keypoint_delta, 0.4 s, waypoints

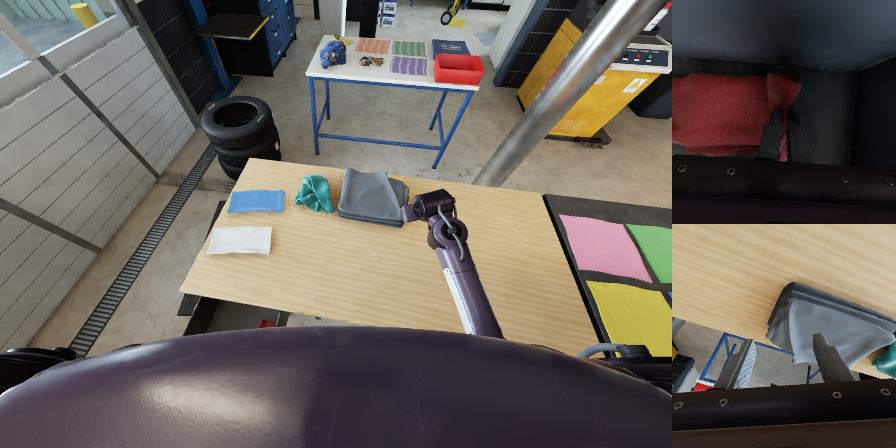R 259 608 421, 14 86 49, -96 24 -14, 60. L -311 977 -5, 36 93 -7, -18 0 -98, 6. Base. Head 0 58. Camera 1643, 0 85 53, 100 0 0

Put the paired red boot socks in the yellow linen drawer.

R500500500500500500500500500 L499508493496500471506500526 B500500500
